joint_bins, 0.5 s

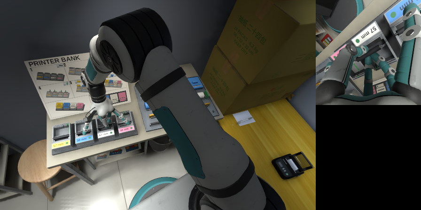R joints -13 55 90 9 51 19, 551 145 79, -29 5 -96, 93 -21 -29, 10, tips 0 -14 147, 97 -32 141, 7 10 147, -7 10 147, -98 -31 141. Torso joints 842. Base. Camera 148 174 815, 44 -34 -83, -49 -87 10

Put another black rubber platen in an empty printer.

125 135 121 129 129 130 0 128 128 128 128 128 128 128 128 128 128 128 128 128 128 128 128 128 128 128
